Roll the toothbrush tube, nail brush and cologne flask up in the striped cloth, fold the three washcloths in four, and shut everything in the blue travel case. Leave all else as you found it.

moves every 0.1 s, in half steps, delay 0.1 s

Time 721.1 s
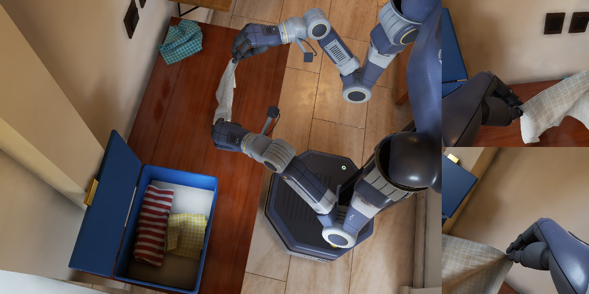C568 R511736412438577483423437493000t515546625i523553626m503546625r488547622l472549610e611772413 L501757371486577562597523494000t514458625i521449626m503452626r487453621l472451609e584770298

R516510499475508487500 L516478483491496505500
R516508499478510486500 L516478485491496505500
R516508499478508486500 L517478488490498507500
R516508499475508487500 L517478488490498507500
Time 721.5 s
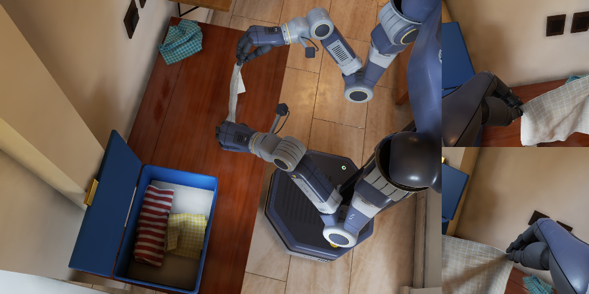C568 R514739412445579473417446509000t515546625i523553626m503546625r488547622l472549610e612772414 L504753367481581556596527494000t514458625i521449626m503452626r487453621l472451609e585770298

R516510499475510487500 L517476488490498507500
R516510499477510487500 L518476489491498505500
R518510499477508487500 L518476489491496505500
R518510499475508487500 L516476490490496507500
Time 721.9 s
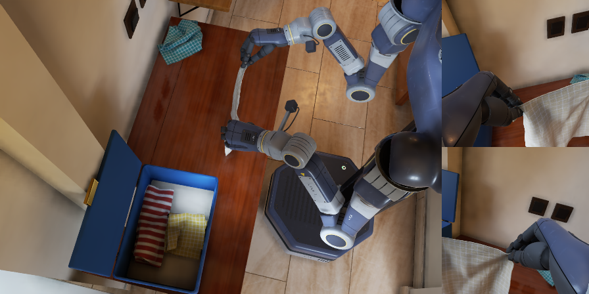C568 R518741411451578462413457524000t515546625i523553626m503546625r488547622l472549610e614772414 L507748364476583550595530494000t514458625i521449626m503452626r487453621l472451609e583770297

R516510499475508487500 L517476488492498507500
R512508499483506490500 L511482490494500504500
L506492496
hold
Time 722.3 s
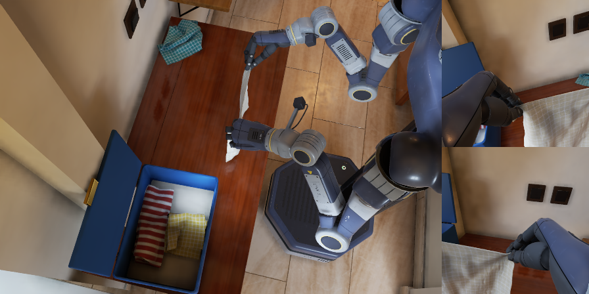C568 R521743410455576452411469534000t515546625i523553627m503546625r488547622l472549610e616772415 L510743362473585545594534494000t514458625i521449626m503452626r487453621l472451609e579769295

R502500501
hold
L503498499
hold
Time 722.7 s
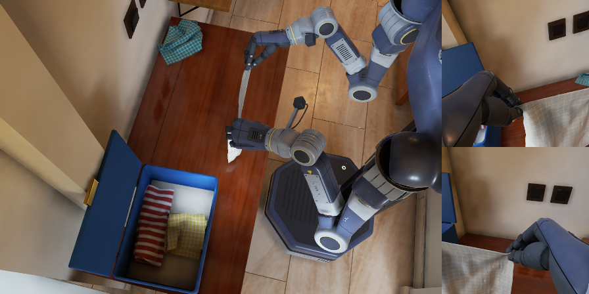C568 R521743411455576452411469534000t515546625i523553627m503546625r488547622l472549610e616772415 L510744362473585545594533494000t514458625i521449626m503452626r487453621l472451609e578768295

hold
hold
hold
hold
